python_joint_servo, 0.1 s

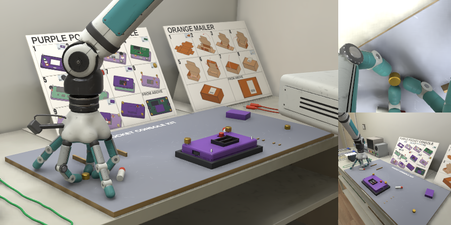R joints -58 54 83 0 43 126, 382 524 11, 0 0 -100, 39 -92 0, 24, tips 0 -21 132, 113 -37 129, 12 16 132, -12 16 132, -109 -35 132. Torso joints 709. Base. Camera -617 859 424, 86 -45 -25, -46 -89 2
arm.servo_j([-1.018, 0.940, 1.448, 0.000, 0.752, 2.192])
arm.gripper.move(0.024)
arm.move_thumb(0.000, -0.021, 0.132)
arm.move_index(0.113, -0.037, 0.129)
arm.move_middle(0.012, 0.016, 0.132)
arm.move_ring(-0.012, 0.016, 0.132)
arm.move_little(-0.109, -0.035, 0.132)
torso.move(0.709)
base.move(0.000, 0.000, 0.000)

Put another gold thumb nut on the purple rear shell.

arm.servo_j([-1.018, 0.941, 1.449, 0.000, 0.751, 2.192])
arm.gripper.move(0.015)
arm.move_thumb(0.000, -0.017, 0.132)
arm.move_index(0.112, -0.036, 0.129)
arm.move_middle(0.009, 0.012, 0.132)
arm.move_ring(-0.009, 0.012, 0.132)
arm.move_little(-0.113, -0.037, 0.129)
